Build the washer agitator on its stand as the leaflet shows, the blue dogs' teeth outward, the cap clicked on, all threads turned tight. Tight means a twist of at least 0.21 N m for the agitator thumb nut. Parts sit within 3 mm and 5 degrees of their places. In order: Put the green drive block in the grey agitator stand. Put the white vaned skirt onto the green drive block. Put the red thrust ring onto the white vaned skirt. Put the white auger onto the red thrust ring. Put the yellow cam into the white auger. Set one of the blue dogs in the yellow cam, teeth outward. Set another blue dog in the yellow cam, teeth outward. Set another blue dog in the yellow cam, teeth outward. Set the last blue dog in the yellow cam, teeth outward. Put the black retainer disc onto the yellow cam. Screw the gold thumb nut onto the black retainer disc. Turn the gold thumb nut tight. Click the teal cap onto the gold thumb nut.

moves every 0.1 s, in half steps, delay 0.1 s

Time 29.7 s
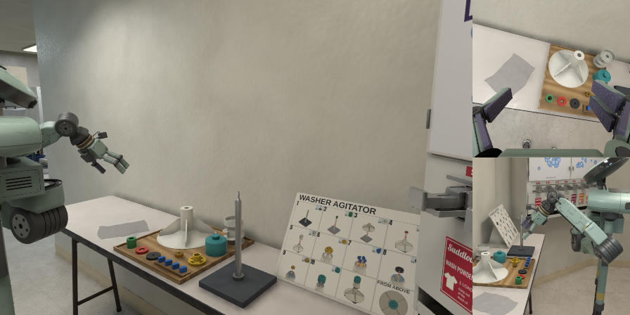C509 R382560550544576547585482450120e278558504

hold
B500498500
B501492500
B502484500
B503476500
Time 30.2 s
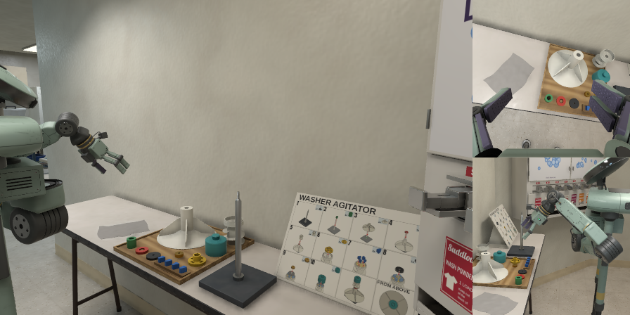C509 R382560549544576547585482450120e279558503

B504469500
B504464500
B504461500
B504459500
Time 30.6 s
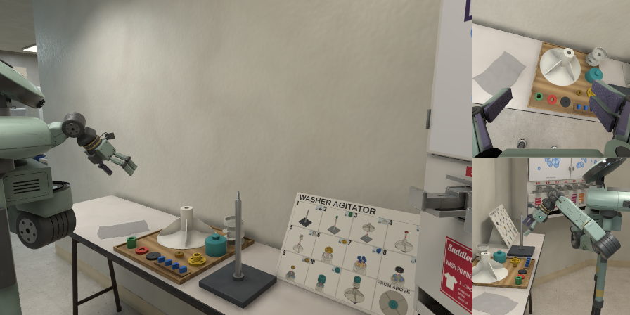C509 R392560542544576547585482450120e288558496

B505461500
B505464500
B504468500
B503473500
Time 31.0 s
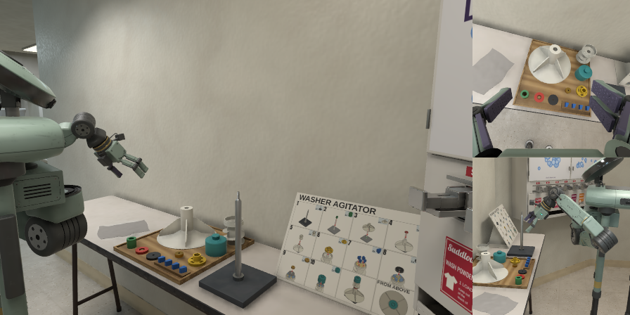C509 R407560530544576547585482450120e301558486

B502480500
B501488500
hold
hold
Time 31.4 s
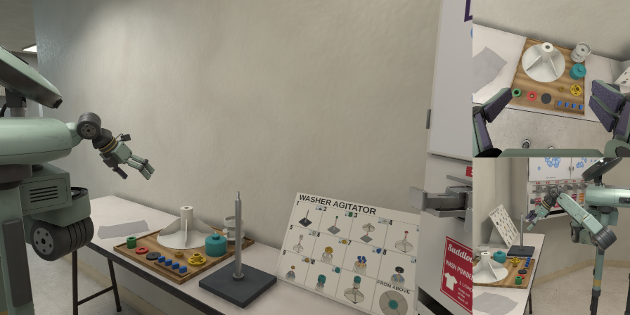C509 R413560525544576547585482450120e308558480

hold
hold
hold
Re503504507
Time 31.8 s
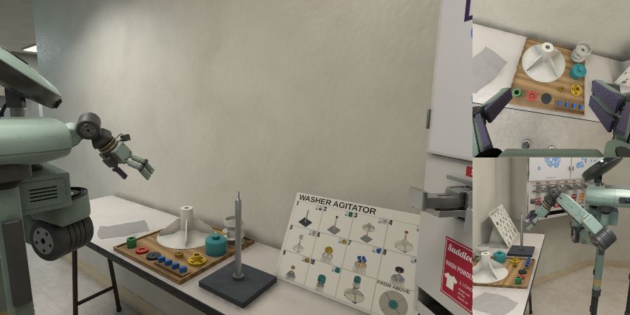C509 R412560526544576547585482450120e308558480

Re508524529
Re515542550
Re524548561
Re529546561
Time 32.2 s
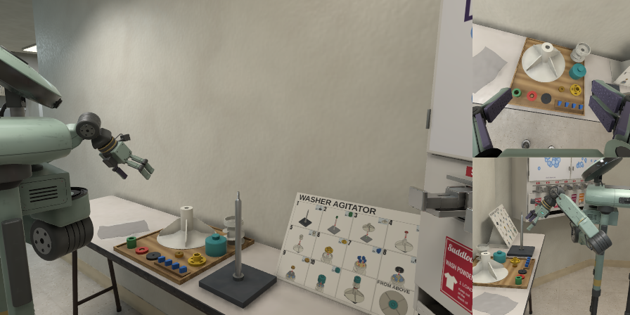C509 R412560526544576547585482450120e310562485

R498510504501500502460e520540540
R493526511501504502460e499536506
R485548520503508503460e486550486
R477570532505512503460
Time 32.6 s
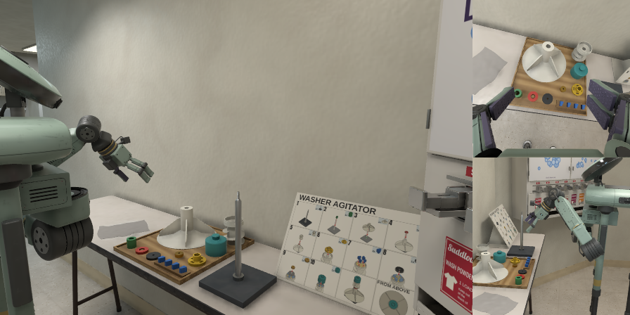C509 R411563527545576547584483448110e313571493

R472586538507514505460
R470594540508516506460
R470594540509516505466
R472594538509516505500
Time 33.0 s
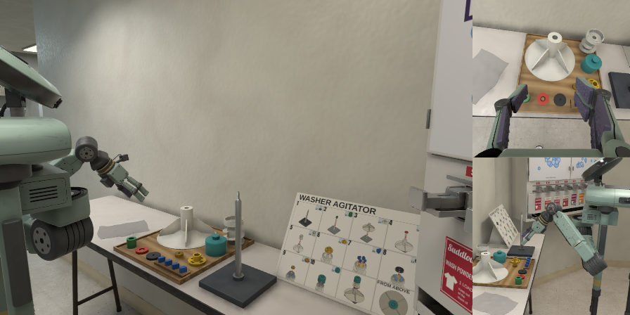C509 R405581535547575546578489438074e311591488

R472592538509516505500
R471592537509514505500
R470594540508514504500
R472592538507514505500e531594456
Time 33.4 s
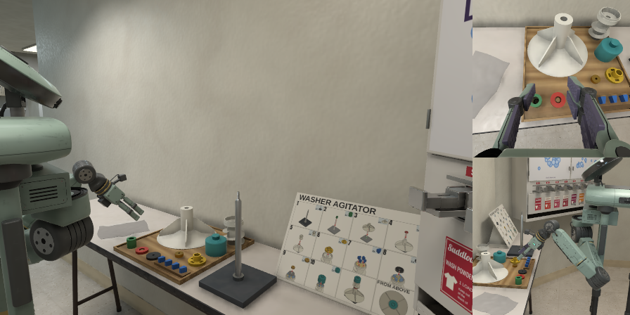C509 R400601543550574545571495429054e312613478

R474582534507512505500e544592469
R482562525505510503500e542574479
R487538516e531548488
R494516505501502502500e516520497
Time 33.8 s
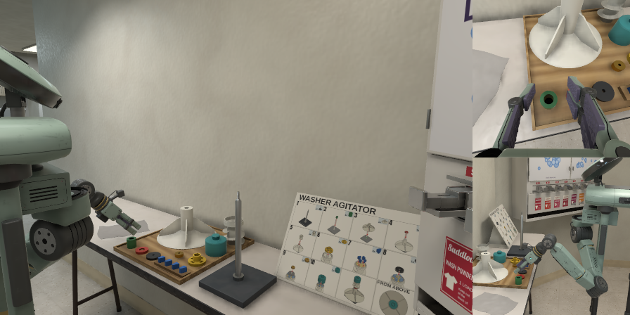C509 R395616549553573544564499423054e320632471

R498504501
hold
hold
hold
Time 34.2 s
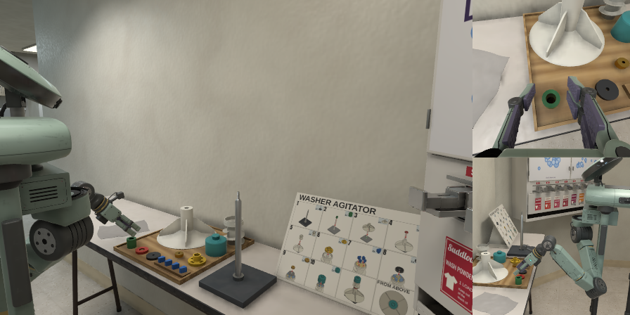C509 R394617550552573544564500423054e322634470

hold
Re519516508
Re538534515
Re549542519
Re549538519
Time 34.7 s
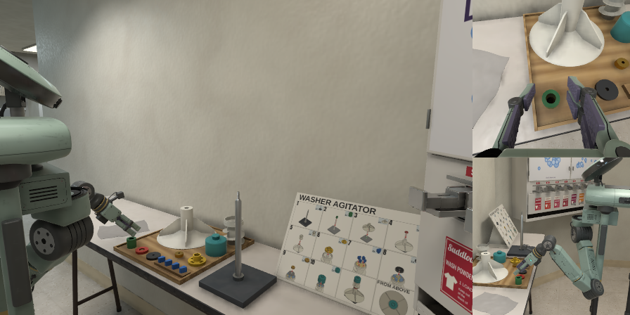C509 R394617550553573544564500423054e326638472

R500504500e548534515
R500516500e538532500
R499530498
R497544497
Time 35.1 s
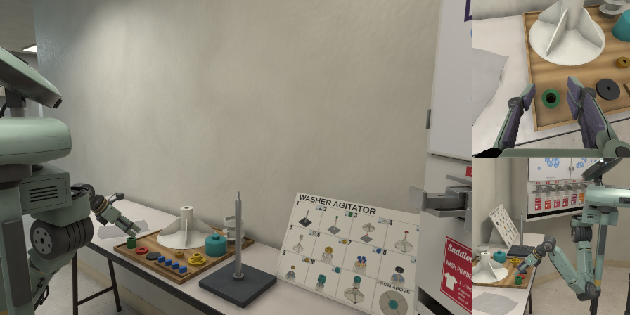C509 R394619550553573544564500423054e335645474

R499550498
R500544500
R500530500500500500475
R500516500
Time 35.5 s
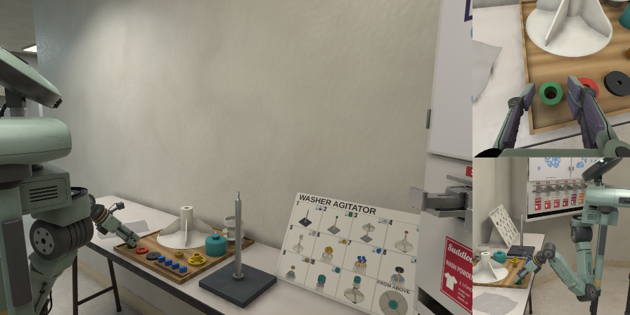C509 R394628550553573544564500423054e342652468

R500506500
hold
hold
hold
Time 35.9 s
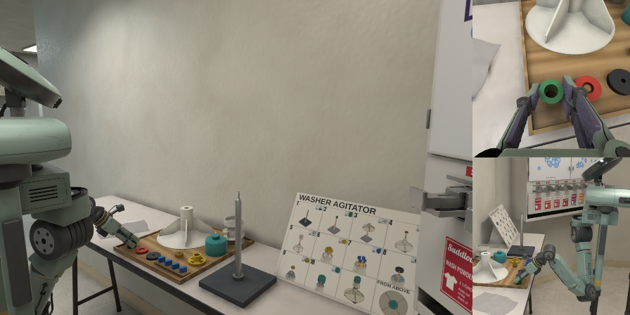C509 R394630549553573544564500423036e343654466

hold
R500500500500500500492
hold
hold
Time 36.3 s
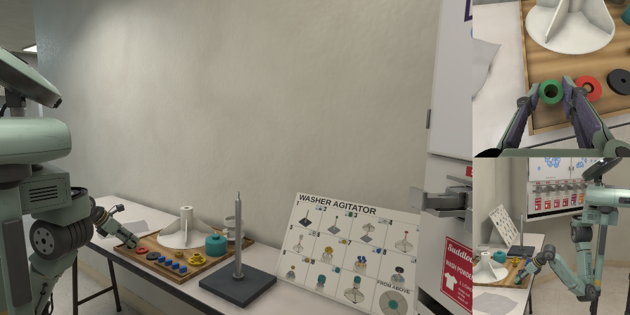C509 R394630550553573544564500423036e343653466

R500498500
R500488500e497488503
R500474500e498472501
R500462500e500462500
R500466500e503466500
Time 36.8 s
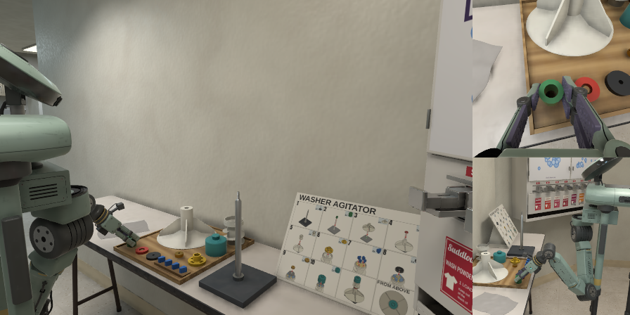C509 R394627550553573544564500423036e343651467

R500480500e503480500
Re502492499
hold
hold
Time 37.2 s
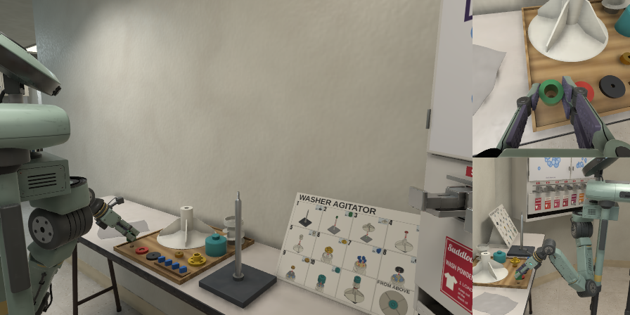C509 R394622550553573544564500423036e343646467

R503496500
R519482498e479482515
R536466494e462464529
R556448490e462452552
